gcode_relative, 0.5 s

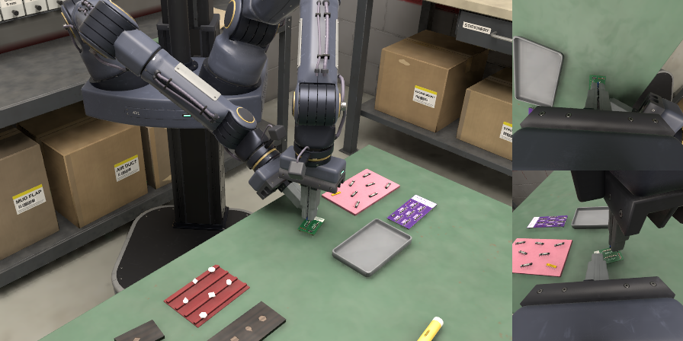R 514 357 19, 48 71 -52, 83 -56 0, 0. L 554 355 43, 0 0 -100, -40 -92 0, 1. Camera 1417 326 689, -84 -7 -54, -8 100 0

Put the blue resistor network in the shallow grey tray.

T1 G91 G1 X-0.2 Y-0.8 Z4.9 A0.0 B0.0 C0.0 S1.5
T2 G91 G1 X4.8 Y8.8 Z6.1 A0.0 B0.0 C0.0 S0.0
